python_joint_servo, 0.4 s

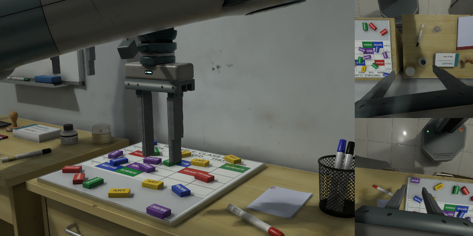R joints 134 74 -131 134 99 -84 66, 409 -390 884, 0 -1 -100, 19 98 -1, 56. L joints 106 17 -94 65 103 -97 48, 723 106 993, 0 0 -100, 0 100 0, 128. Torso joints 576. Base. Camera -201 -762 1107, 86 47 -22, 48 -88 -3
right.servo_j([2.347, 1.289, -2.290, 2.336, 1.731, -1.466, 1.156])
right.gripper.move(0.056)
left.servo_j([1.848, 0.299, -1.638, 1.134, 1.803, -1.696, 0.842])
left.gripper.move(0.128)
torso.move(0.576)
base.move(0.000, 0.000, 0.000)

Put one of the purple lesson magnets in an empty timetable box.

right.servo_j([2.115, 1.285, -2.335, 2.367, 1.494, -1.296, 1.238])
left.servo_j([1.847, 0.300, -1.638, 1.137, 1.803, -1.695, 0.843])
torso.move(0.577)
